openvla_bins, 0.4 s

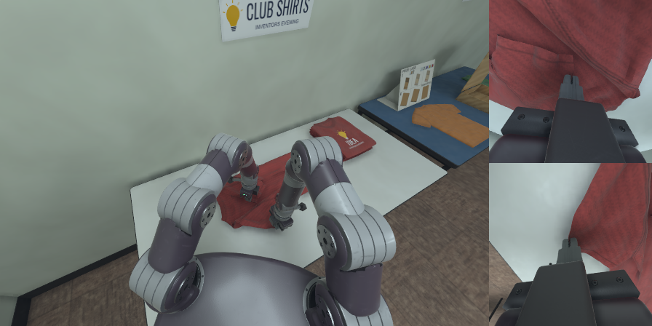R 146 276 804, 0 64 77, -46 -68 57, 2. L 20 174 899, 0 65 76, -40 70 -59, 2. Base. Camera 843, 0 -64 -77

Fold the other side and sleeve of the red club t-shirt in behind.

129 131 126 128 128 128 3 126 135 128 128 136 137 0 128 128 128
